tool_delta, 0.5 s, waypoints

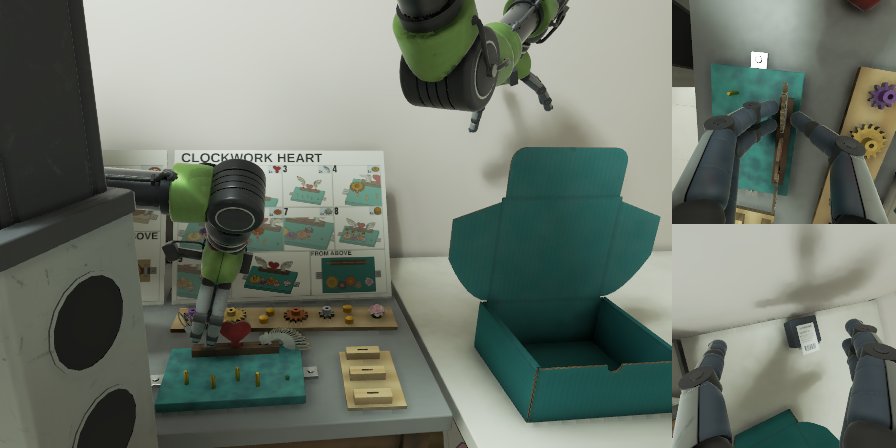R 356 114 1028, 34 81 48, 93 -37 -5, 126, tips 0 -75 146, 12 74 147, -12 74 147. L -186 407 656, -24 96 -14, -15 11 98, 13, tips 0 16 145, 12 -14 146, -12 -15 147. Base. Camera 463, 1 33 94, 100 -3 0

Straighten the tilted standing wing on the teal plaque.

R500499499500500500500 L501500477500500500501t500500501i500499500m500499500 B500500500
